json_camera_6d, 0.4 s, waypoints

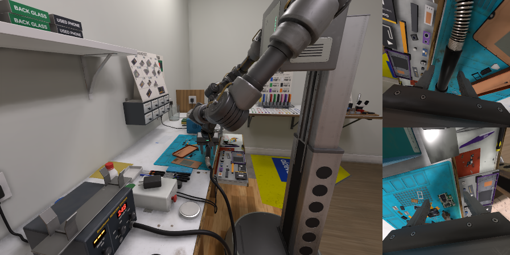R 153 32 1170, -2 99 13, 97 5 -24, 80. L 93 134 960, 7 79 60, -99 -1 14, 55. Base. Camera 528, -3 -95 -30
{"right": {"position": [0.153, 0.032, 1.170], "rotation": [0.244, -0.127, 0.961, 0.970, 0.048, -0.239], "gripper": 0.080}, "left": {"position": [0.093, 0.134, 0.960], "rotation": [-0.119, 0.608, -0.785, -0.990, -0.013, 0.140], "gripper": 0.055}, "base": [0.000, 0.000, 0.000]}

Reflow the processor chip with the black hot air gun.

{"right": {"position": [0.153, 0.032, 1.170], "rotation": [0.244, -0.127, 0.962, 0.970, 0.048, -0.239], "gripper": 0.080}, "left": {"position": [0.093, 0.136, 0.963], "rotation": [-0.119, 0.609, -0.784, -0.990, -0.015, 0.139], "gripper": 0.055}, "base": [0.000, 0.000, 0.000]}
